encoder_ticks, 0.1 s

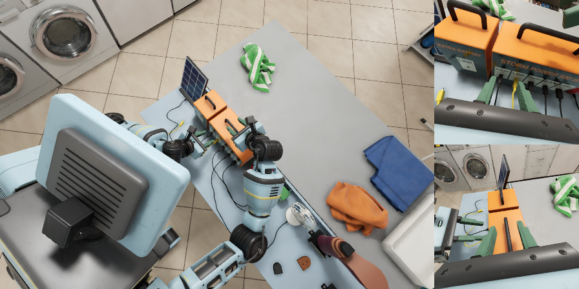R joints 100 18 -44 75 -97 74 -45, 667 -24 840, 18 76 -63, 98 -13 12, 44. L joints 84 20 -64 114 7 -90 -117, 580 42 731, 77 -8 -64, -10 -99 1, 44. Torso joints 245. Base. Camera 371 -185 1685, 22 18 -96, 69 -72 2
3187,2257,1553,2907,945,2888,1535,44,2998,2278,1316,3348,2133,1024,715,44,245,0,0,2048

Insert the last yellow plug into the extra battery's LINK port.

3218,2204,1532,2864,926,2879,1556,44,2970,2345,1355,3410,2146,991,720,44,245,0,0,2048
